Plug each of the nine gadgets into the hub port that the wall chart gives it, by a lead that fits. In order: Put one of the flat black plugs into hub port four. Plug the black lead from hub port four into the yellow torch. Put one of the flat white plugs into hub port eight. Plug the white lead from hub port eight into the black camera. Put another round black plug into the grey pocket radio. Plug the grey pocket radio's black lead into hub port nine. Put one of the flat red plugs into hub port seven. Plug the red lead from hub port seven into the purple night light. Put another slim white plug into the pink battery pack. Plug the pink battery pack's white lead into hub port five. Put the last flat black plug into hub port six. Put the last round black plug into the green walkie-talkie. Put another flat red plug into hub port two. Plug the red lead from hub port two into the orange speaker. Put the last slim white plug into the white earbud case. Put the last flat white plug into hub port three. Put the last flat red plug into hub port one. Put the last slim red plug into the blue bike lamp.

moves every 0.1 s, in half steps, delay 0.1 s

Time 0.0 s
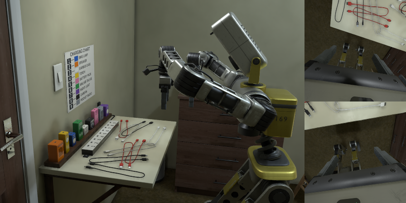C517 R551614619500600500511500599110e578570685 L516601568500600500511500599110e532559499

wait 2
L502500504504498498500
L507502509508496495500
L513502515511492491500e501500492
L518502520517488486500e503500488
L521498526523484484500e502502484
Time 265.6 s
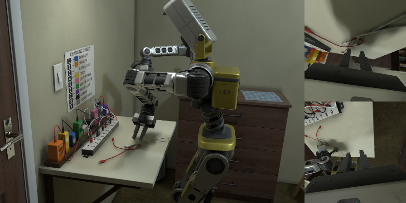C517 R493618696503594465519534592027e561563732 L485659605470567432592500460027e482580587

hold
hold
hold
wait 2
L494502499
L487502495
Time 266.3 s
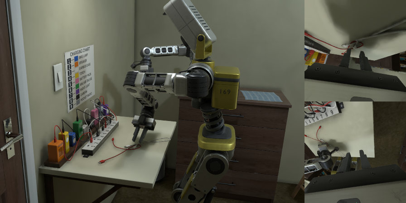C517 R493618696503594465519534592027e561563732 L485661604470567432591500459027e482581587

L481504490
L477504488
L479504488
L485504491
L494508497
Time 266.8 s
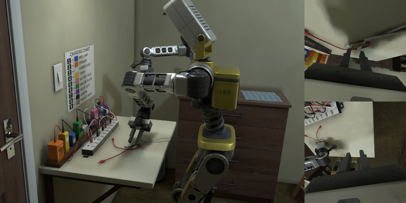C517 R493618696503594465519534592027e561563732 L480662602470567432591500460027e481581585

L500514498
L504516498
L504512498e499516494
L504508500e499518494
L506504497e497514490
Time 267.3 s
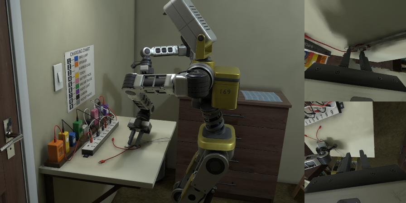C517 R493618696503594465519534592027e561563732 L480665601469566432591500459027e481583584

L514500495
L521496490
L515504493
L506516497
L502516500
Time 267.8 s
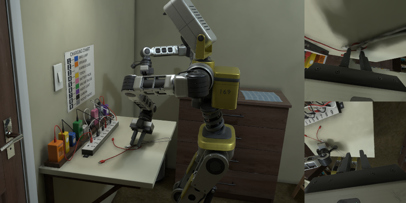C517 R493618696503594465519534592027e561563732 L483665600470567432591500459027e480585582

L500514500502500500473
hold
hold
L502514498
hold
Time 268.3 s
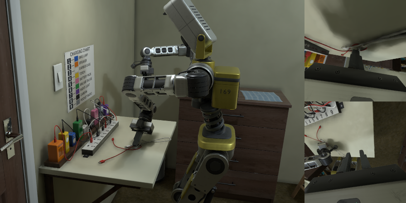C517 R493618696503594465519534592027e561563732 L482665600469566431591501460000e481586583

hold
hold
hold
L502514498504500498524
hold
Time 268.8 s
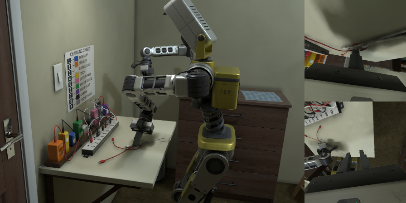C517 R493618696503594465519534592027e561563732 L482665600469566431591501460003e481586583

hold
hold
L500504500
L501500506500500498500
L505492514
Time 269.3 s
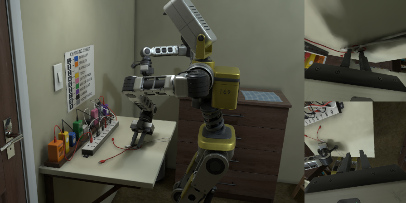C517 R493618696503594465519534592027e561563732 L483666600470567432591501460024e481586583

L510482521
L510478521
L506484518
L503490510
hold
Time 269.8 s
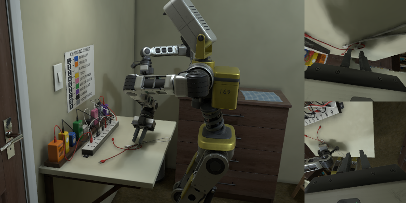C517 R493618696503594465519534592027e561563732 L485662605470567432591500460024e482585585

hold
hold
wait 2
L500500500502492500500
L500500498506480499497
L498502496510464499500
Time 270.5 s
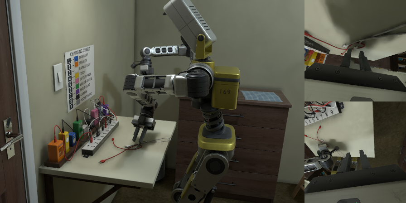C517 R493618696503594465519534592027e561563732 L485661605473568432593500463024e482585585

L497502494514452499496
L497500492516446498500
L497500492516442498500e482502456
L497500492516440500500e482498454
L497500494516440502500
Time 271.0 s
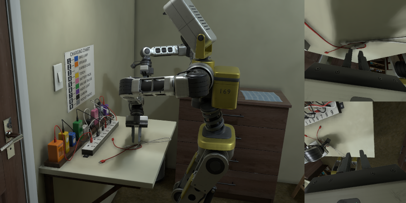C517 R493618696503594465519534592027e561563732 L484662603505577436600501509018e477586576

L497500492515442505500
L497500492515442507497
L497502492515442507497
L497502494515442509500
L497500494513440509500e492492436
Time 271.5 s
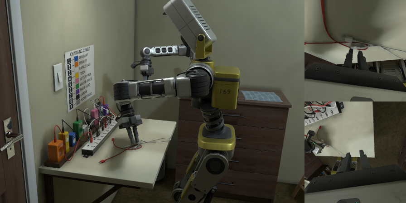C517 R493618696503594465519534592027e561563732 L483662601530585458580501560015e473586560

L497500492511440511500
L497500492507442513500
L497500492507442513500
L495500494507442513500
L495500492505440516500
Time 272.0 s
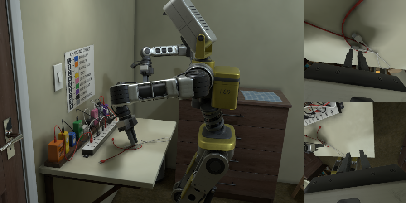C517 R493618696503594465519534592027e561563732 L483662599536592485537501593015e472585543

L497500492504440516500e507486447
L497500492502442516500
L497500494500442516500
L497502492498440516500
L497500492495440515500
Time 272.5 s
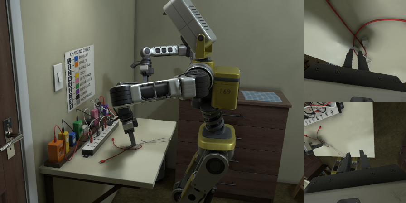C517 R493618696503594465519534592027e561563732 L482662598525597503483501599015e474582530

L497500492495440515500
L497500494493440515500e503490488
L497502492491440513500
L497500494489442511500
L497502492489442511500
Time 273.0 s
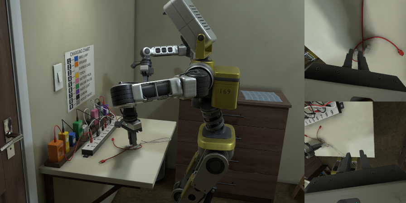C517 R493618696503594465519534592027e561563732 L481662596509599506434501575015e476580525

L497506494491450511500e495496515
L498512496493458509500
L498518498494474505500
L500526498496488500497
L500524498498496500497
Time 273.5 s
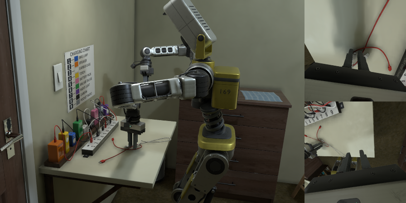C517 R493618696503594465519534592027e561563732 L481665595500600501412500547015e475581528

L500516500500500500488
hold
L502504500
hold
L502504500
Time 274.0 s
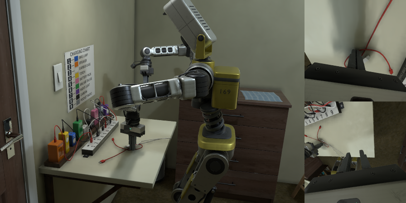C517 R493618696503594465519534592027e561563732 L480667595500600501411500546001e475583529

hold
hold
L502498500
R500500498 L502490500
R499504486498502498500 L500478500499496494500
R497508468494506497500 L500470502499490486500
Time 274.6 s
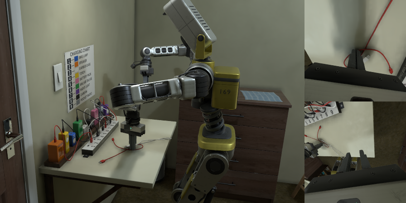C517 R493618695503594465519534592027e561563732 L481666594501600500411500546001e475582529

R493516442487512493500 L500476500498480474500
R490522421483518490500 L504482500496472462500
R489526407481522490500 L506486499498466454500
R489526403481522490500 L506488501497464450500
R489526401479522490500e457498490 L506490499495464450500
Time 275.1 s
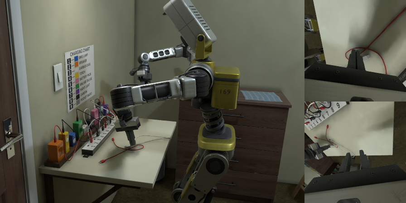C517 R491623676504588452534543583027e555563731 L481660595531595502408530524001e475583527

R487526401479522490500e455496488 L506490499495464450500
R489526401479522490500 L506488499495464450500
R489528401479522488500 L506488499495464450500
R488528399479522488500 L506490501497466452500
R486526399479522490500e444516477 L506492501498468456500
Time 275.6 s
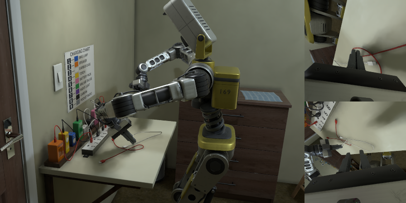C517 R488630650502577436555552566027e542564727 L483657595568572515428569494001e477590527

R489526401479524490500e443516475 L504492500497476468500e506516497
R489526401479524490500e443522471 L502494500498484480500
R489526401479522490500e440530465 L502498500499492490500
R487528403479522490500e440534460
R487532409481522492500e444534459
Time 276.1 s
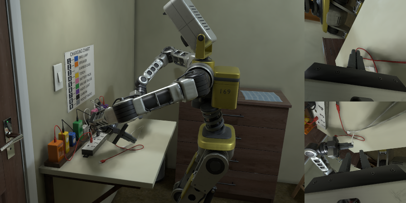C517 R485637623495564423571556542027e526569719 L484656595578556526447583482001e478595526

R490534419483518494500e450538457
R492540440487512495500
R494546460494508497500
R498540480
R499526490
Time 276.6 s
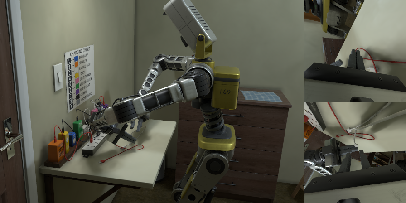C517 R483648606489556418579555527027e515580709 L484656595578556526447583482001e478595526

R498514496
hold
hold
hold
hold
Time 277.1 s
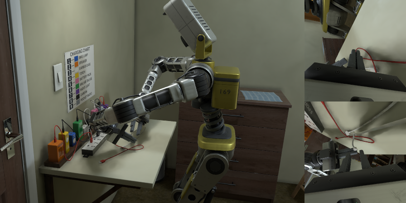C517 R483650606489556418579556527027e514583708 L484656595578556526447583482001e478595526

hold
hold
hold
hold
hold
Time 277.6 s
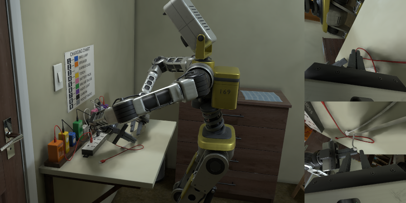C517 R483650606489556418579555527027e514583708 L484656595578556526447583482001e478595526

hold
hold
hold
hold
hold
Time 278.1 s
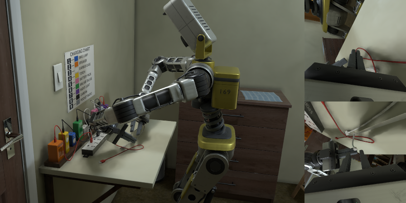C517 R483650606489556418579555527027e514583708 L484656595578556526447583482001e478595526

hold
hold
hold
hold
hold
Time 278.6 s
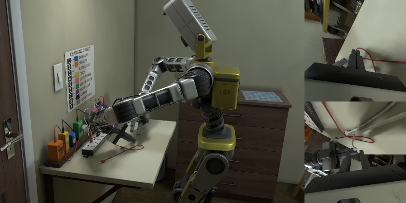C517 R483650606489556418579555527027e514583708 L484656595578556526447583482001e478595526

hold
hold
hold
R500502498
R499504494498500500497
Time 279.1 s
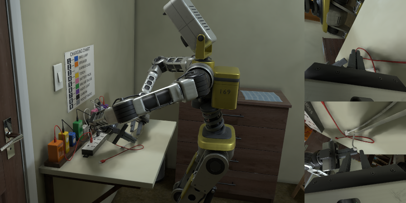C517 R483650606489556418579555527027e514583708 L484656595578556526447583482001e478595526

R497510486
R496512482
R496514478
R498514480500500500497
R497510486
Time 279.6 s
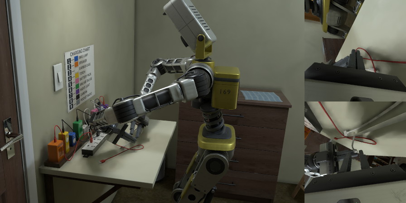C517 R482653601489555417579556527021e512585705 L484656595578556526447583482001e478595526

R497506490
hold
hold
hold
R500500500500500500479
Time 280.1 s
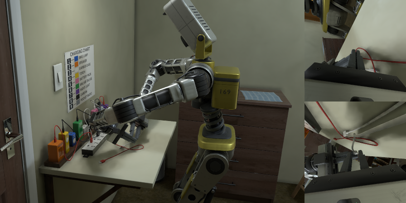C517 R482654600489555417579556527021e510587703 L484656595578556526447583482001e478595526

hold
hold
hold
hold
hold
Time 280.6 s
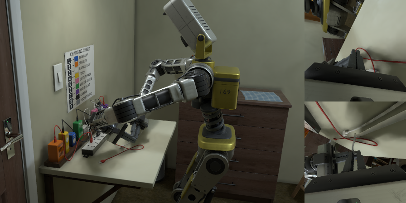C517 R482655600489555417579556527011e510587703 L484656594578556526447583482001e478595526

hold
hold
hold
hold
hold
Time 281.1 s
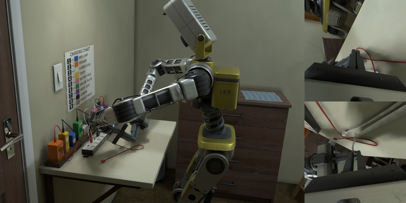C517 R482655600489556418579556527011e510587703 L484656594578556526447583482001e478595526

hold
L500502502500500500515
hold
hold
hold
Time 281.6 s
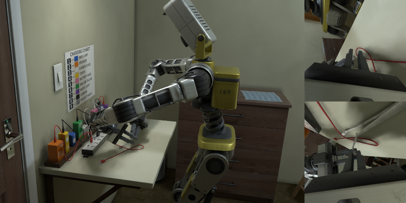C517 R481654600489555417579556527011e510587703 L484656595579556526447583482016e478595527

L498496496
L493492493
L485488487
L478482480
L476480478
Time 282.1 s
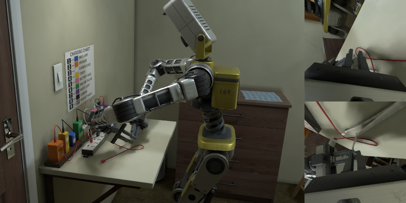C517 R482654600489555417579556527011e510587703 L481654593578556526447583482016e478594526

L480484482
L487490489
hold
L498498500
hold
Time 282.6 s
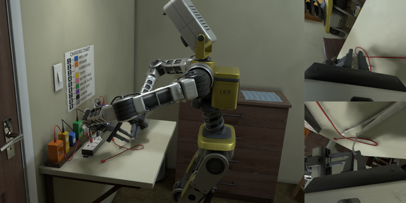C517 R482654600489555417579556527011e510587703 L478651589578556526447583482016e478592524

L500500500
R500496500 L500498496502502502500
R500486500 L497492490507510505500
R500466500504502500500 L494484482513520513503
R496436498508506497500 L491474473522532520500
R491412495513510493500 L488468463527540526503
